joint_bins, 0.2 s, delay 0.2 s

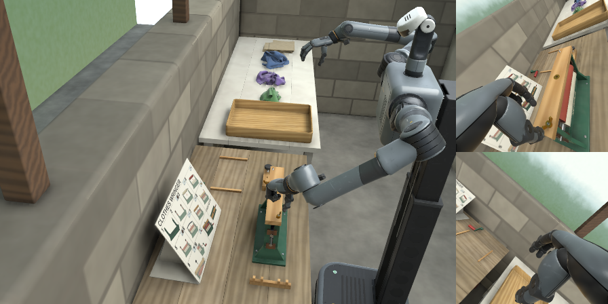R joints 98 145 -97 127 118 -41 -20, 426 -499 508, 27 6 -96, 94 21 28, 74, tips 17 1 124, 28 92 125, 6 92 125, -17 91 121. L joints 10 109 -51 106 -17 26 92, 460 394 291, 3 -5 -100, -77 64 -5, 26, tips 16 -18 124, 26 -76 125, 6 -44 75, -13 -40 67. Torso joints 826. Base. Camera 396 1559 1225, 18 -83 -53, -97 -22 2

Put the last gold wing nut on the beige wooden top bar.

128 128 128 128 128 128 128 184 128 122 127 129 133 127 128 108 101 130 102 101 128 128 128 128 128 128 128 68 128 128 128 128 128 128 128 128 128 128 128 128 128 128 128 128
